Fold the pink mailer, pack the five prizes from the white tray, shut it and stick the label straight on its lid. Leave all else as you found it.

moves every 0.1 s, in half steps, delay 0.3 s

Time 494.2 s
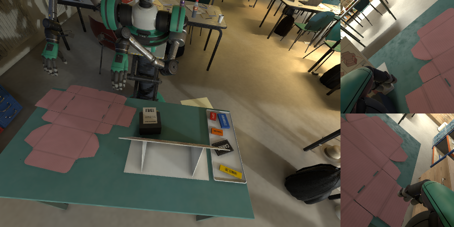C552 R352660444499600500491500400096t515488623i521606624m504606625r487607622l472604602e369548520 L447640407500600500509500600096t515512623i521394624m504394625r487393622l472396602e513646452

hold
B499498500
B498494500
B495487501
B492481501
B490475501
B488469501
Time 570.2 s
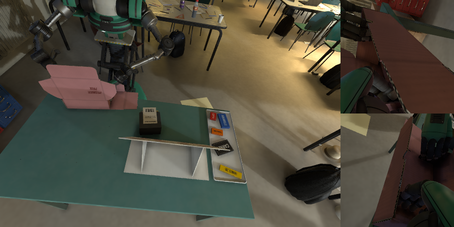C552 R365686431488599502599512488060t515512624i521586625m504589625r488591622l473586609e308640503 L424690416500581442600500501000t515459624i520447626m504448625r487450621l473450609e507639500

Ri500495500m500495500r500499500l500496500
R498502499t500496500i500498500m500497500r500490500l500502500
hold
Rm500498500
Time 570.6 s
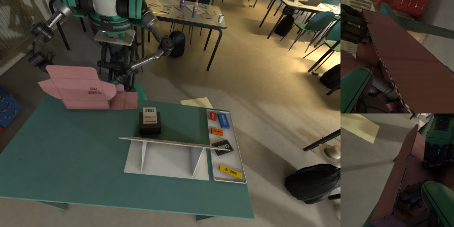C552 R365686429492600500600508500050t515517624i521582625m504583625r488591622l473581610e311640501 L424690416500581442600500501000t515459624i520447626m504448625r487450621l473450609e507639500

R499502502
R502502511500504500500m500497500 L502510501503504500500
R504502522500508500500 L501510506503508500500
R505500531500510500500 L501508508503510500500
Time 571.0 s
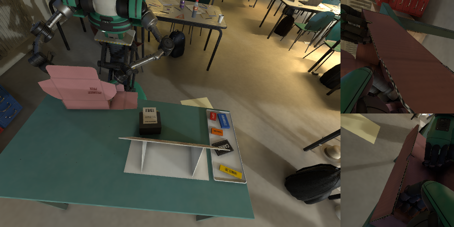C552 R365687429491600500600509500052t515514624i521581626m504582625r488581622l473582610e311640500 L424690416500581442600500501000t515459624i520447626m504448625r487450621l473450609e507639500

R505500531500512500500 L502508511503510500500
R506500532502512501500 L503508510503510500500
R506500532502510501500 L503508510503512500500
R505500531500510500500 L503508510503512500500
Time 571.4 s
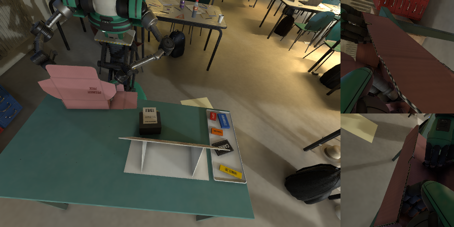C552 R366687432491600500600509497052t515514624i521580625m504581625r488581622l473583610e308641504 L424690417498581442600501497000t515459624i520447626m504448625r487450621l473450609e508639500

R504502528501510498500i500501500 L501508508503510500500
R504502518 L501508506503506500500
R502500507500502500500
Ri501501500
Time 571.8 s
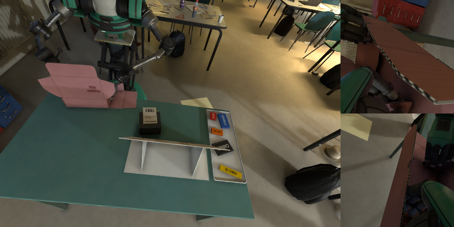C552 R367687439491600501599509488051t515513624i521580625m504580625r488581622l473583610e303642509 L424690419492581442599501488000t515459624i520447626m504448625r487450621l473450609e509638501

Rm500499499
Lt501482493i500518492m501503499r501501500
Lt500494498i500506498m500501500r500501500
L503506500t500501500i500499500m500499500r500499500l500499500
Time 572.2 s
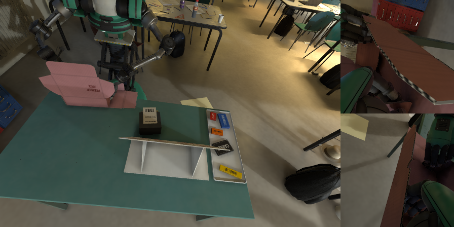C552 R368687442491600501598509485052t515513624i521580625m504580625r488581622l473583610e302642511 L424690420491581442599501485000t515459624i520447626m504448625r487450621l473450609e509638501

Rm499499500 L503504500i501499500
L503502500i501500500
L501500498t501500500i500500499l500499500
Rm500499501 L500496500t501502500i500498500m500497500r500497500l500497500
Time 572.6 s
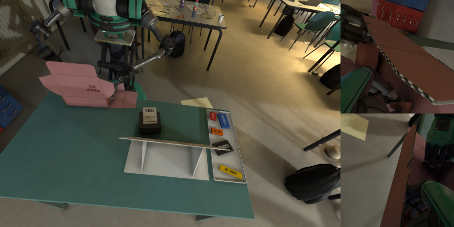C552 R368687441491600501598509485052t515513624i521580625m504580625r488581622l473583610e302642511 L424690420491581443599501485000t514461624i519446626m504447625r487449622l473450609e509638501

L499486502t501509500i500488500m500490500r500489500l499489500
L499468504t501504500i501496500m500496500r500494500l500494500
L500436510t500507500i501495500m500494500r500492500l500491500
L498412513501500498500t500503500i501499500l500494501e518462496
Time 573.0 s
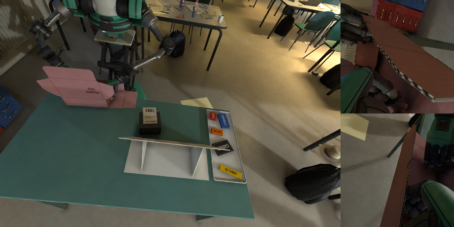C552 R368687441492600501598509485052t515513624i521581625m503580625r488581622l473583610e302642511 L424691420491582443599501485002t514462624i520444625m504446625r487447621l473448609e509638501

Rm501500500 L487422511506496499500t500504500i500497500m500495500r500495500l500492501
L475452507512492501500t500499500i500500499m500499500r500499500l500498500
L467478501516490499500m500501500r500501500
Ri500499500 L465490497516488499500t500497500i500503500m500503500r500502500l500504500
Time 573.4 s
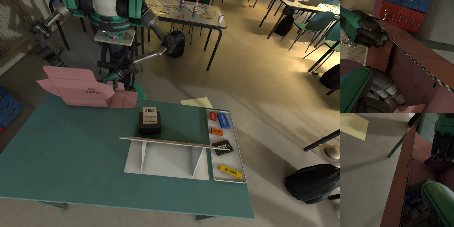C552 R368686441492600501598509485052t515513624i521581625m504580626r488581622l473583610e302642511 L424679422491582443599500485017t515470624i521437626m504438625r487437621l473437609e512633501

L464496498517488500500i500501500m500501500r500504500
Rm499500500 L464496498517488500500t501490497i500505499m500502499r500505500l500504500
L464494498518488499500t500497500i500503500m500504500l500504500
L463496500518488499500t500498501i500503501r500505500l500505500
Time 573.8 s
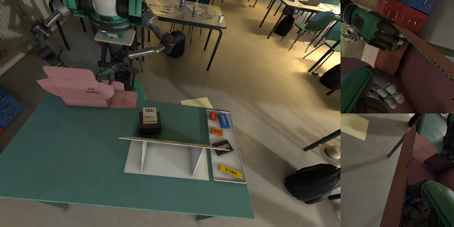C552 R368687441492600501598509485052t515513624i521581625m505580626r488581622l473583610e302642511 L418672423495587451600501492016t515469624i521437625m504437625r487437621l472435609e508632496

L462500497516488499500i500502501m500504501r500505500l500505500
Rm500499499 L465514494516490499500t500498501i500505500m500505500r500505500l500506500
Ri499500500 L467546488513494499500t500496500i500506500m500505500r500505500
L469578485512498501500t500495500i500506500m500506500
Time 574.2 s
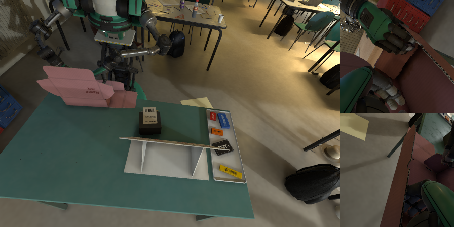C552 R368687441491600501598509485052t515513624i521580625m504581626r488581622l473583610e302642511 L411672423500593463600501501008t515464624i521441625m504441625r487442621l472441609e501632490

Rm500499500 L478588486507500500500t500495500
L487576491504500501500t500494498i500505498m500502499
L495554496t501484494i499510496m500504498
L500536500t502482493i499511496m501505498
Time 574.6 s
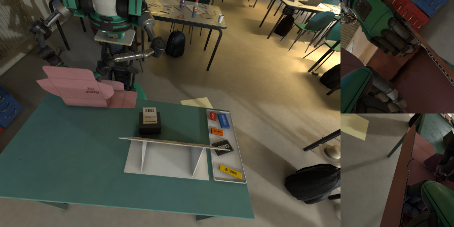C552 R368687441491600501598509485052t515513624i521580625m504581625r488581622l473583610e302642511 L404681421502596473600500506000t515461625i521447626m504447626r487449622l472447609e492636486

Rm500499501 L500518500t501492497i500506498m500502499
R500502500 Lt502497499i500502499m501500500
Ri501500500 Lt501497499i501501500
Rm500498500
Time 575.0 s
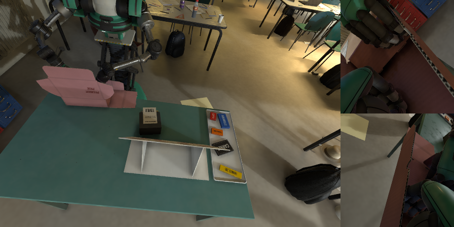C552 R368686441491600501598509485052t515513624i520580625m504581625r488581622l473583610e302642511 L402692420501597475600501506000t514457624i520450625m504451625r487449621l472447609e488640487

hold
R498502496t500503500i500498500r500498500l500499500 Lt501496498i500499500m499500500
R493504485494494498500t500506500i500497500m500498500r500494500l500494500 L503518502
R488504472488488496500t500508499i500496499 L503520502
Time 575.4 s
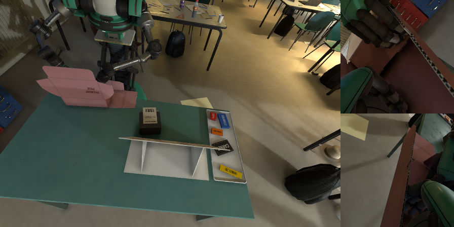C552 R368687442492600501598508485052t515513624i521580625m504580626r488581622l473583610e302642511 L402692420501597474600501506000t514460624i521451625m505450625r487449621l472447609e487640487

R484504464484484495500
R484506461482484494500t500506499i500496500m500496499r500499500l500496500 Lt502489497i500500499m500501500
R484508461482484494500m500496499r500499500 Lt503478492i500506497m501504498
R484506464482486494500t500503500i500496500m500496499l500497500 Lt505468485i499512494m501507496
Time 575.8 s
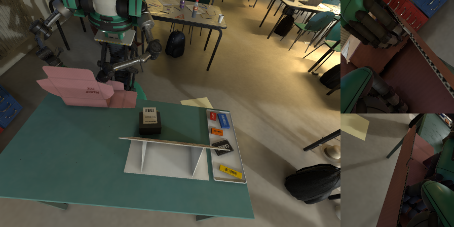C552 R366687439493600496599507489045t515518624i521577625m504579626r488577622l473578610e302642511 L401692420500597474600501506000t514461624i521453624m504450625r487449621l472447609e487640487

R488504466478488496500t500502500i500495500m500496500l500497500
R490506470474492501500t500502500r500499500 Lt506474488i499510495m500506497
R494506474470496503500t500502500i499495500m500497500l499498500 Lt508470486i501512494m500508496
R499506474466498502500t500504500i499494499m500497500l499498500e483502520
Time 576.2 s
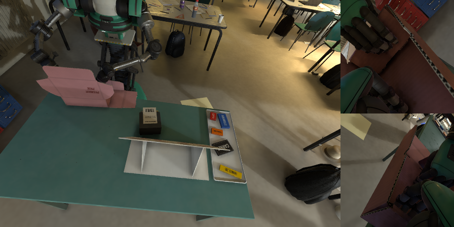C552 R364688431499599483600501500037t515524623i521576625m504576625r488575622l473574610e304643510 L401692420500597474600501506000t512458623i520454624m504451625r487449621l472447609e487640487

R502508477465498504500t500505500i499494499m500497500r500499500l500498500 Lt508473487i501511494m501507496e503496500
R499508477465500504500t500506499i500493499m500496500r500498500l500497500 Lt506483493i500508496m501505497
R499506477465500504500t500506499i500492499m500496500l500497500 Lt505486494i500506497
R498506479468500504500t500506498i500491498m500495499r500498500l500497500 Lt504490496i500505498m501504498
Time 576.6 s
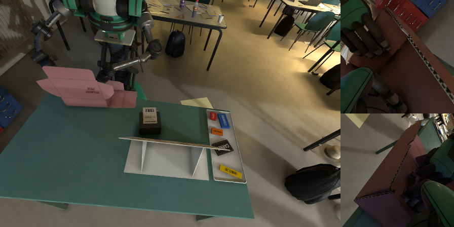C552 R363689425499593463600503504032t516526623i521573625m504573625r488575622l472571610e302644512 L401692420500597474600501506000t511455623i520452625m503450625r487449621l472447609e487640487

R496506485478500504500t500506499i500490499r500498500 Lt503497499i500501500m501502500
Rt499491502i500497500m500499500r499497500l500504500 Lt502500500i500499501m500501500
R495504494t499489502i499496500 Lt502499499
Rt499489502i499495500 Li501499500
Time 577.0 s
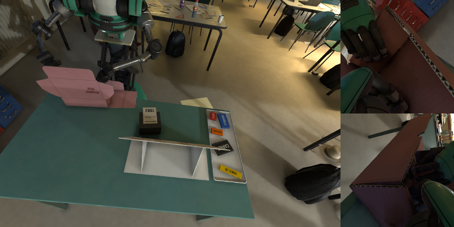C552 R363689420497581442600506504022t516533622i521572625m504569625r488573622l472568610e300645517 L401692420500596474600502506000t512455623i522451625m503449625r487449621l472447609e488639486

Rt500496501
Rt500502500i500497499m499500500r500498500l500498500 Lt502497499
R491508499497500498500t501507499i500495499m500498500r500495500l500495500
R488512499495500496500t501513497i500491498m500496499
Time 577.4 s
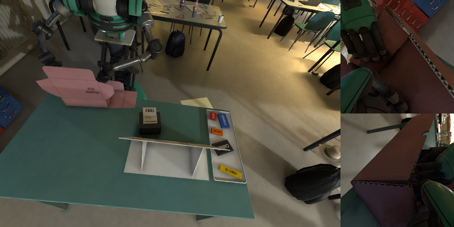C552 R363689419497578438600507504032t515524624i521573626m504569625r487570622l472571610e300646518 L402692420500596474600502506000t512458623i521452625m503449626r487449621l472447609e488639486

R487510501498500493500t502520494i500486497m501493498 Lm501502499
R488506499501500491500t502518494i500485497r501496499 Lt501498499i501499501
R487504498504500488500t502517493i500482496m501491497r501495499
R487502498504500488500t502518493i499481495m500490497r501494498
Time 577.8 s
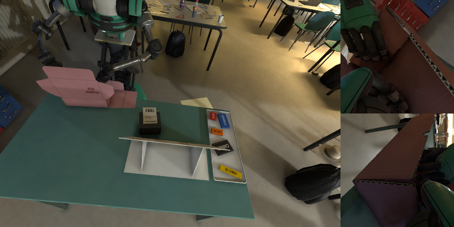C552 R363689419499577436600505504027t515530624i521574626m504570626r487566622l472567610e299646519 L401692420500596474600502506000t512458623i522451625m503449626r487449621l472447609e488639486

R487500498504502488500i499480495m500489497l500499500
R487496498504502488500t502518493i499480495m500489497l500498500
R490494497505502486500t502518493m500489497l500497500
R490492497503502485500i499484495m500489496r500494498l500497500
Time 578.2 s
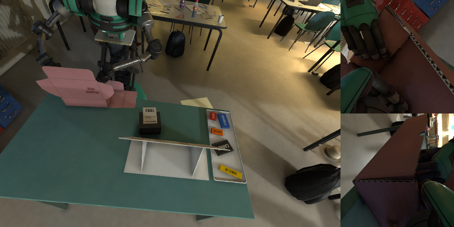C552 R363689420506577437600497505018t516538621i521572626m504569625r488566622l473567610e299647520 L401692420500597474600502506000t512459623i522451625m504450625r487449621l472447609e488639486

Rt502517493i499486496m500490497l500497499
Rr500494498l500495499
Rt501517492
Ri500489497m501491497 Li500498500
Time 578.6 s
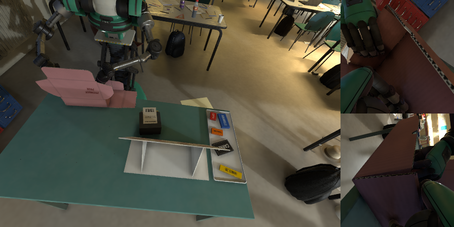C552 R361689420512578439599488504005t516543621i521562624m504563624r488564621l473566610e299648522 L401692420500597474600502506000t512459623i522452625m504450625r487449621l472447609e488639486

Rt502518492 Lt501497499
hold
hold
Rt501515494i499491497m500493498r500496499l500497499
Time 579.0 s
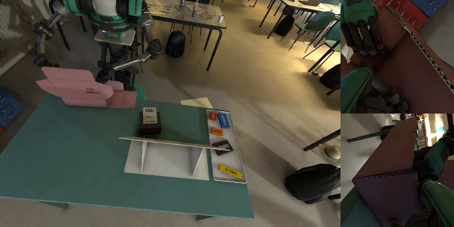C552 R361689420513578439599487505004t516542621i521561625m504562625r487564621l473566610e299648522 L401692420500597474600502506000t512459623i522452625m504450625r487449621l472447609e488639486

Rt500505498i500497499m500498499r500499500l500499500
R496496495500502500500t500499500i500501500m500501500r500501500l500501500
R499502494497502508500
R502512497494502518500i500499500m500499500r500499499l499499500 Li501497501
R506520499495502524500l500499500 Lt501497499
R507522500497500525500t500501500r500499500l500499500
R506520499498500516500i500497499m500498499r500499500
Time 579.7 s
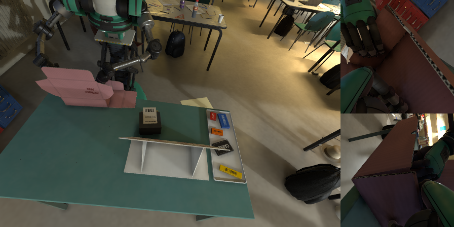C552 R361689420511578438599490504008t517541621i522563625m504564626r487566622l474567610e299648521 L401692420500597474600501506000t512459623i521452625m504450625r487449621l472447609e488640486

Rt498491503i499499500m500496500r500499501l499497500
Ri499500500m500495500r500496501l499495500
Rt499494502m499500500r500495500l499494500
Rt501510497i500494498m500498498r500494500
